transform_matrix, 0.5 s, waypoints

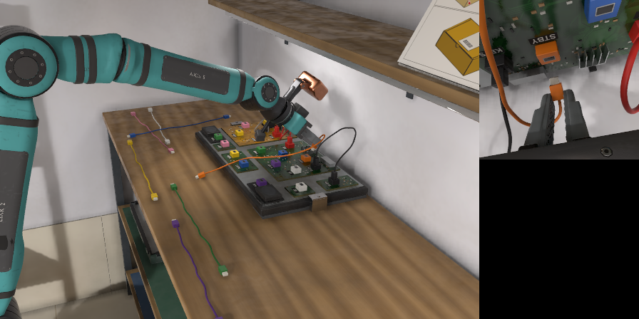R 894 -221 91, 69 -28 -67, 39 92 1, 13. Base. Camera -136 -1011 616, 63 66 -41, 72 -69 -1
matrix: -0.614 0.387 0.688 0.894 0.264 0.922 -0.283 -0.221 -0.744 0.008 -0.668 0.091; gripper: 0.013
base: 0.000 0.000 0.000

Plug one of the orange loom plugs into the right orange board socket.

matrix: -0.616 0.388 0.686 0.895 0.262 0.922 -0.286 -0.222 -0.743 0.003 -0.669 0.089; gripper: 0.000
